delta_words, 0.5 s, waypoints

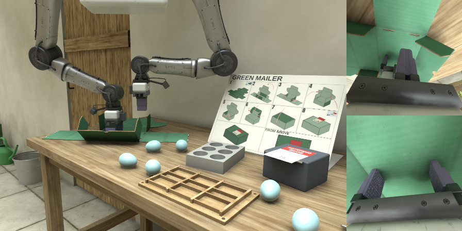R -248 276 1077, 0 100 0, 9 0 100, 90. L -130 163 1066, 0 100 0, -9 0 -100, 0. Base. Camera 291, 0 18 98, 100 0 0

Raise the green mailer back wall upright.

R down 7 tipaway 0 open 1 L right 9 down 12 away 122 ccw 1 tipright 1 open 1 B500500500
